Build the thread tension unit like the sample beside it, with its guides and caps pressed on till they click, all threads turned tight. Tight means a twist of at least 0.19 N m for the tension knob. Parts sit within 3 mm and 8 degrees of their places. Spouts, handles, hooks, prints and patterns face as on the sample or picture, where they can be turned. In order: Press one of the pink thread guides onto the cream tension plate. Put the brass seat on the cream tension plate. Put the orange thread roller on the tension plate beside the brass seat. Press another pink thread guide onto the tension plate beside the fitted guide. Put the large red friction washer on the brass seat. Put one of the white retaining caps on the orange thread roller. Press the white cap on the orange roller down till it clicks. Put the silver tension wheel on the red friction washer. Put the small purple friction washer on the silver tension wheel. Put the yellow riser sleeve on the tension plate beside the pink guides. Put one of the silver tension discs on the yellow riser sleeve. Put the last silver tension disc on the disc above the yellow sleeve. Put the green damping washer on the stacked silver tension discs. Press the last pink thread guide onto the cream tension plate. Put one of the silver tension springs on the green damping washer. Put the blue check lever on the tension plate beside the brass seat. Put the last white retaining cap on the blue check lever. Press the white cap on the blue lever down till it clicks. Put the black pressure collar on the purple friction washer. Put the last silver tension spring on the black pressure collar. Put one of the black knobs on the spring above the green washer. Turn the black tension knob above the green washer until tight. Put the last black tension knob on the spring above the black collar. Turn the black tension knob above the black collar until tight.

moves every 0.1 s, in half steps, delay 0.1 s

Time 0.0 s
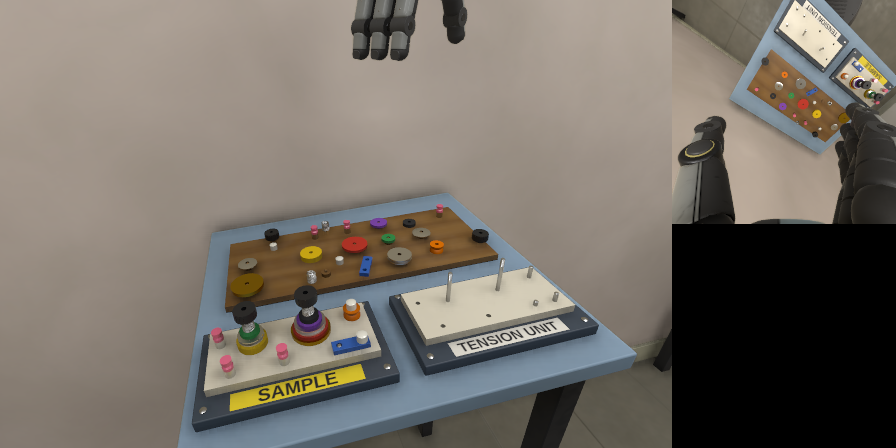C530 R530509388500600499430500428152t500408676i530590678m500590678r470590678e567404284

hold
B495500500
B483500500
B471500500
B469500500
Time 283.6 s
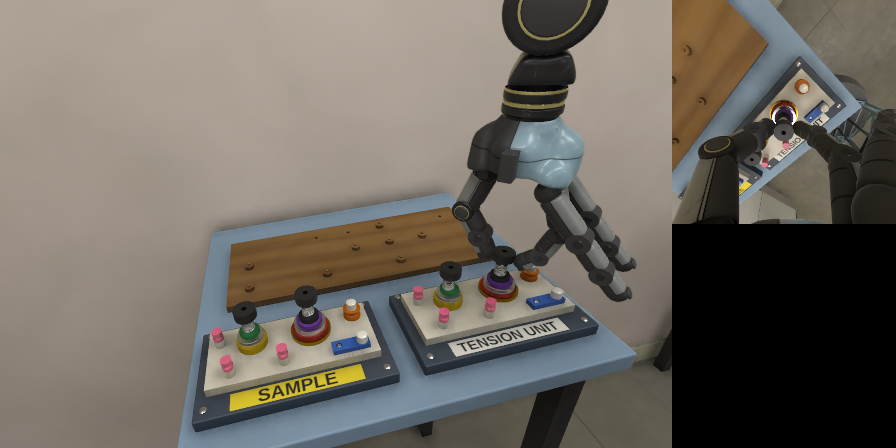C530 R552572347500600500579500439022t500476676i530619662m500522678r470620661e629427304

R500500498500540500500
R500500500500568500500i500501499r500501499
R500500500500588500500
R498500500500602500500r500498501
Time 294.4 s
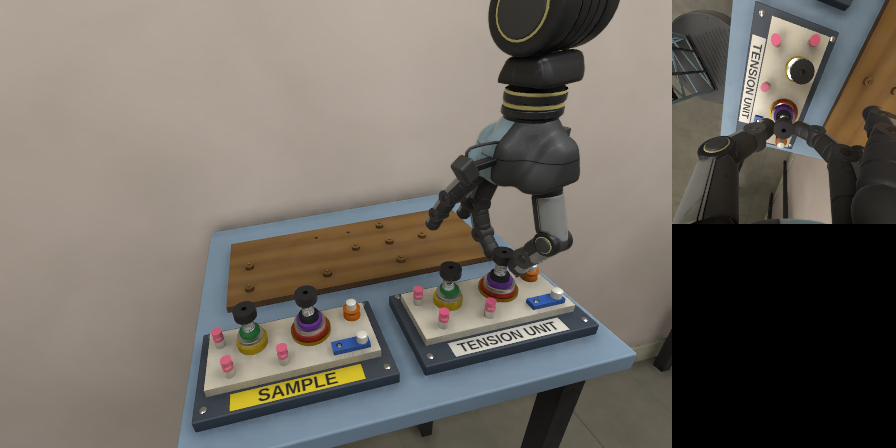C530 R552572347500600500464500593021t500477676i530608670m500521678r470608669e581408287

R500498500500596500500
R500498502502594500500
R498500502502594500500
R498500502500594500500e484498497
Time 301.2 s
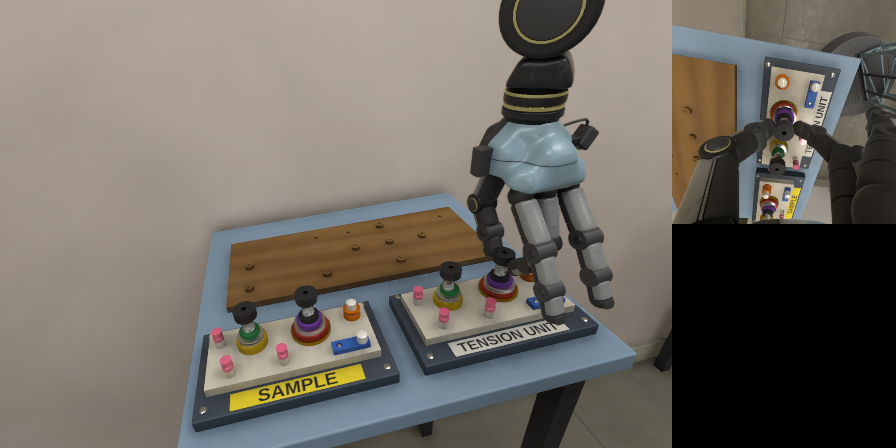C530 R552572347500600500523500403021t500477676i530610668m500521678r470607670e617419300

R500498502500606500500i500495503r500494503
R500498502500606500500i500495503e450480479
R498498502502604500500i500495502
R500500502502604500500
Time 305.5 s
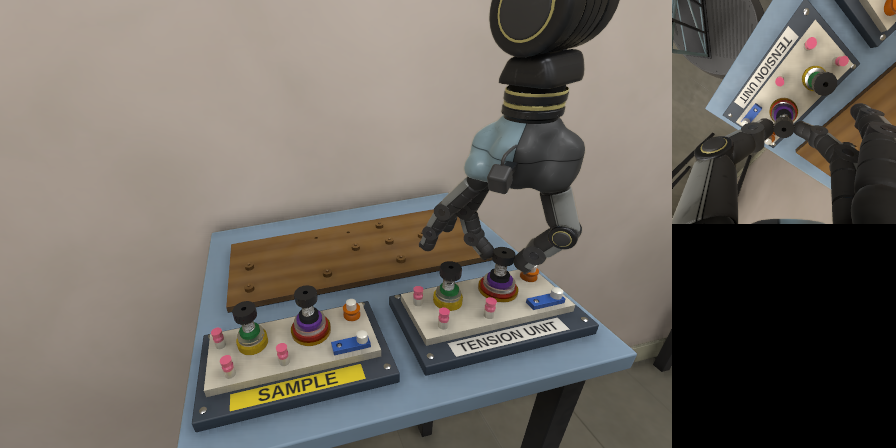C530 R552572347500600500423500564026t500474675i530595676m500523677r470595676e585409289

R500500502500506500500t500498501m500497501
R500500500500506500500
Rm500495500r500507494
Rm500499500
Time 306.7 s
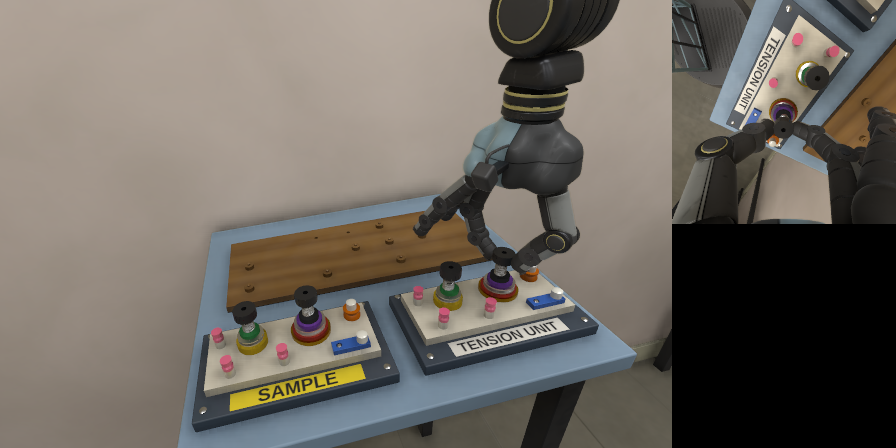C530 R552572347500600500435500576019t500476675i530611668m500519677r470610668e584408288

Ri500492505r500492505
Ri500492505r500492505
R500498498500506500500i500493504r500491504
R500498498500520500500
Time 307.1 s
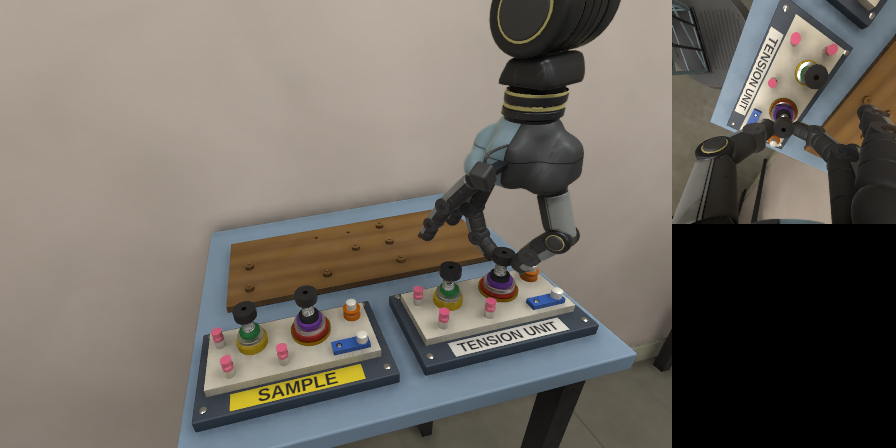C530 R552572348500600500436500577019t500477674i530601674m500519677r470601673e584408288

R498498498500526500500r500495502
R498498498498518500500
hold
Ri500498500
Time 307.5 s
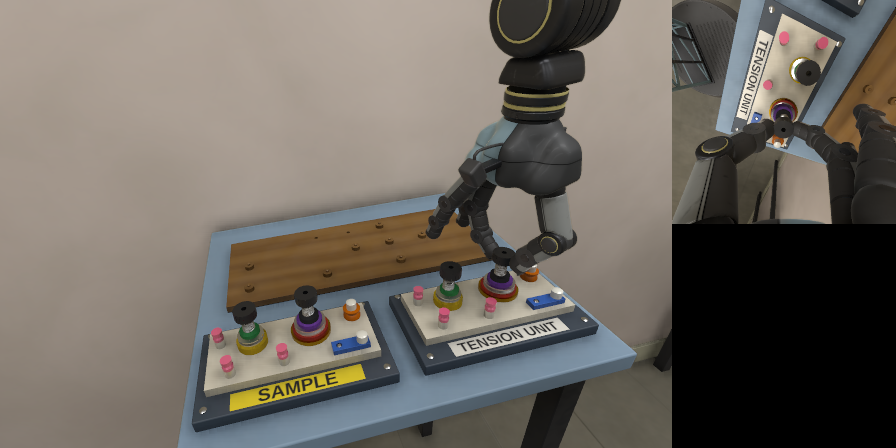C530 R552572347500600500447500585018t500477674i530599675m500519677r470595676e583408288

hold
R500498500500506500500i500498501
R500498500500520500500
R498498498500528500500
hold
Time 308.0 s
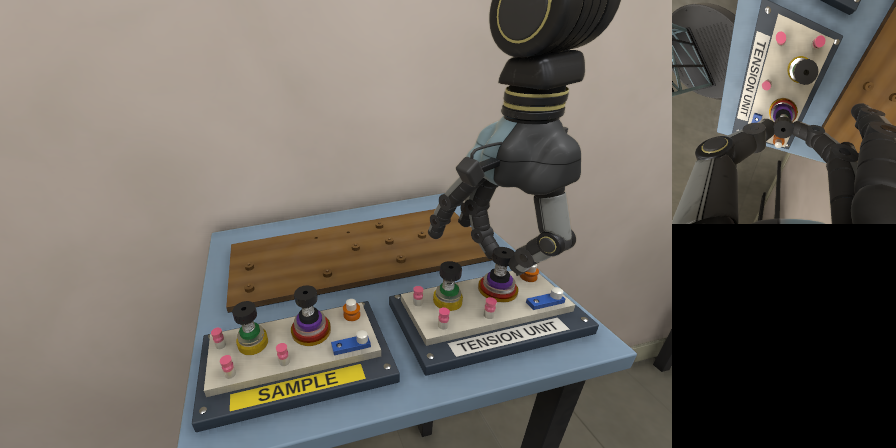C530 R552572348500600500452500588018t500477674i530596676m500518677r470595676e582408288

R500498500500506500500
R500498500500502500500
hold
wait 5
R500496500500498500500t500515495m500476490
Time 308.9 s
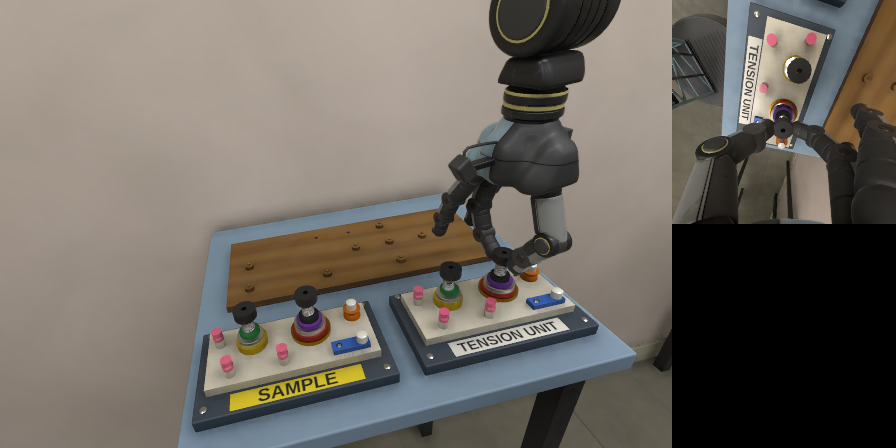C530 R552572347500600500459500591018t500477674i530596676m500518677r470595676e582408288

R500496500500494500500t500503499m500496499
R500498500500494500500t500499500m500501500
hold
Rt500500499m500500499
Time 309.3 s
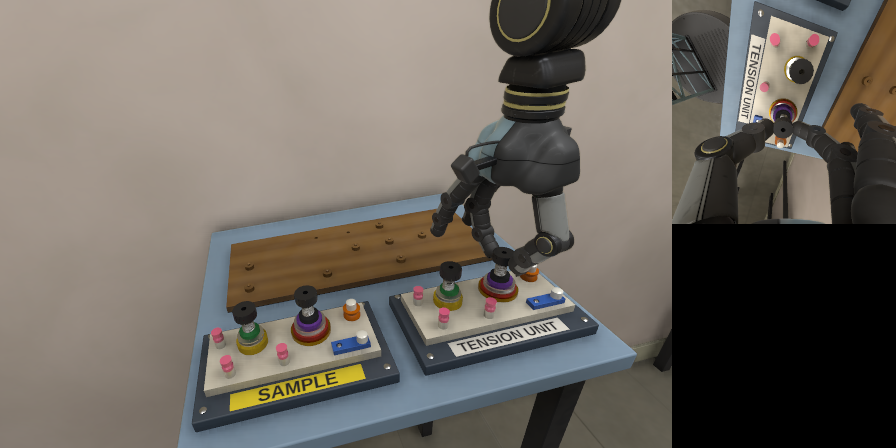C530 R552572347500600500455500589022t500475675i530596676m500520678r470595676e582408287

Rt500499499m500500499
Rt500498500m500502500
R500496498t500498500
R500488498t500494500i500508496m500507500r500508496
R500474498t500490501i500517490m500511501r500519490
R500454500t500487501i500517490m500513501r500520488
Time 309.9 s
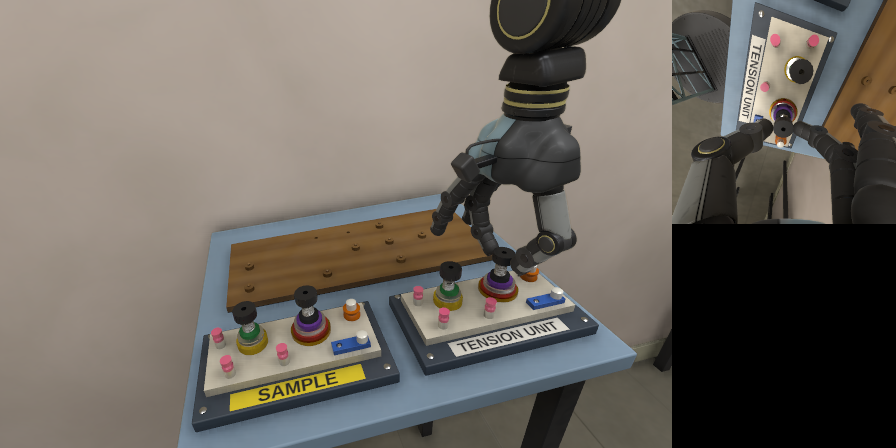C530 R552571347500600500455500589028t500472675i530597676m500523677r470596675e582408286

R500436500t500487501i500516489m500513501r500518488
R500424498i500514490m500509500r500512490
R500424498t500496500i500510492r500508493
R500436500i500506495r500505496
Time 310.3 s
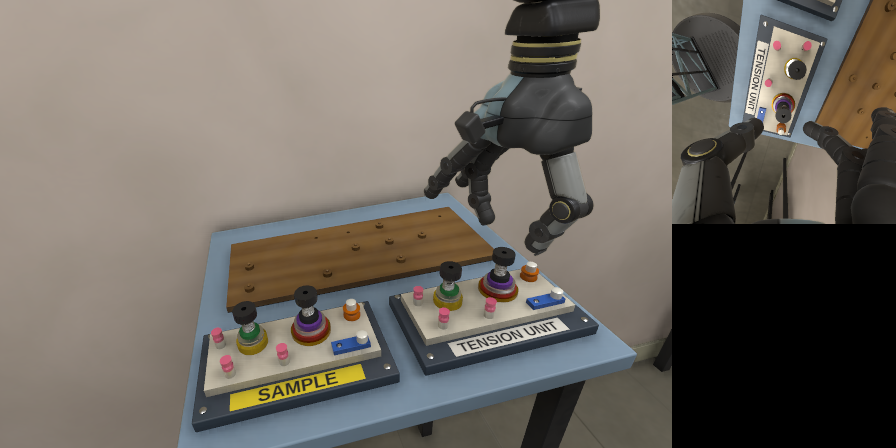C530 R552559347500600501455499590056t500459676i530618663m500538678r470619661e582404275

R500450502i500503497
R500468500r500501499
R500480500
hold
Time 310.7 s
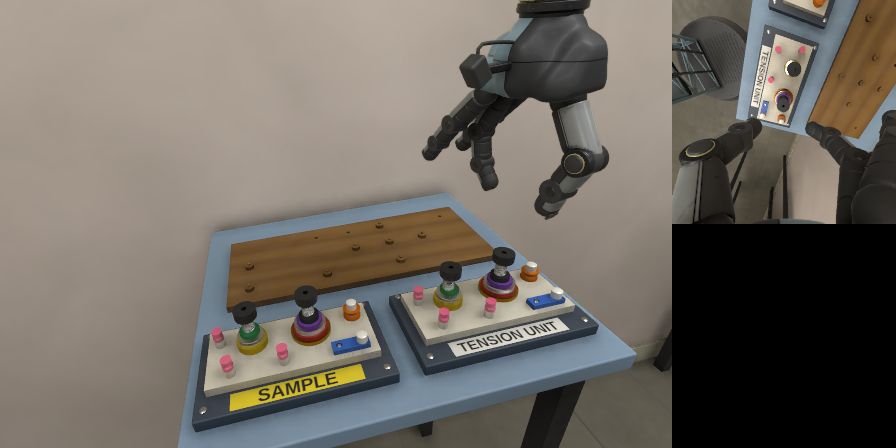C530 R552548347500600500455499590059t500458676i530624657m500540678r470624657e581401265

hold
R500500500
hold
hold
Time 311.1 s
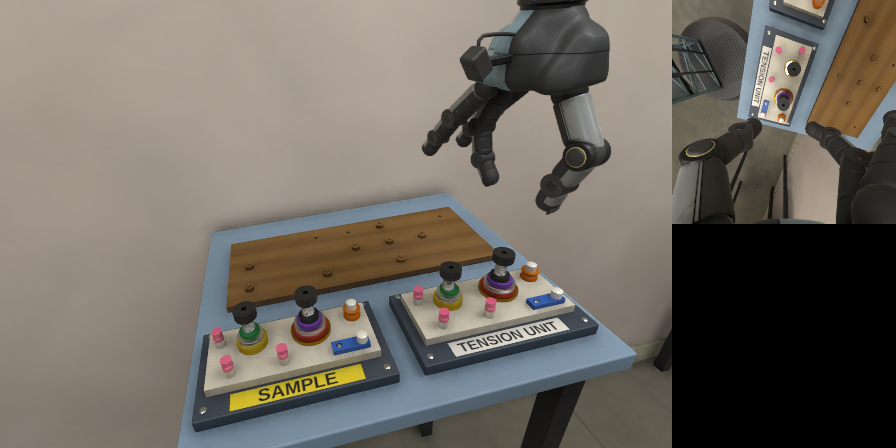C530 R552547347500600500455500590059t500458676i530624657m500540678r470624657e581401265

hold
hold
hold
hold
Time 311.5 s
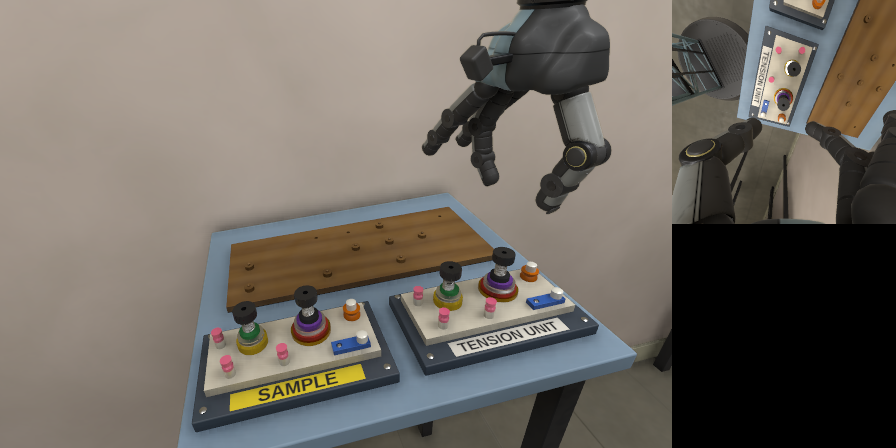C530 R552547347500600500455500590059t500458676i530624657m500540678r470624657e581401265

hold
hold
hold
hold
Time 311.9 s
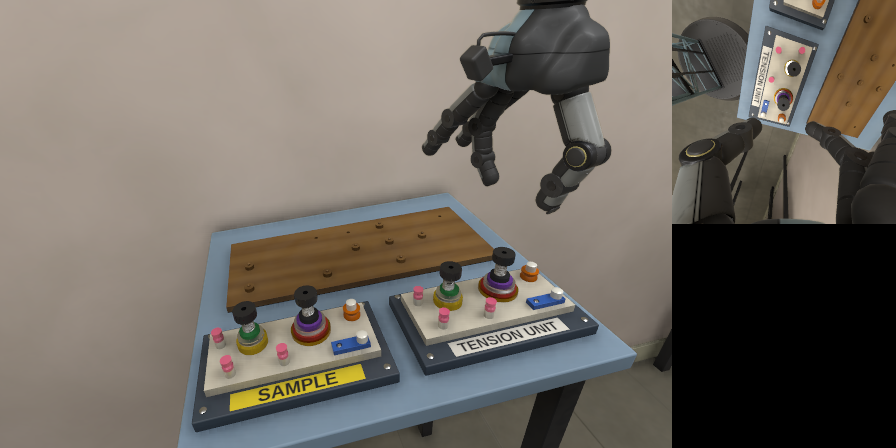C530 R552547347500600500456500590059t500458676i530624657m500540678r470624657e581401265

done
